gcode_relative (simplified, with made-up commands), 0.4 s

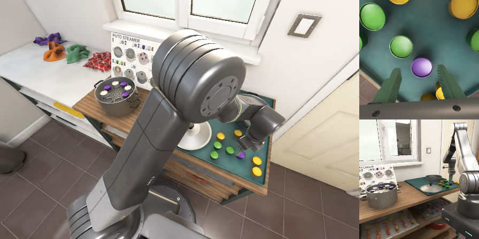R -315 -421 851, 1 0 -100, -65 -76 0, 54. Base. Camera -147 -71 1446, 21 -55 -81, -93 -36 0

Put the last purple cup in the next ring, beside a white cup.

G91 G1 X-8.6 Y1.1 Z-6.4
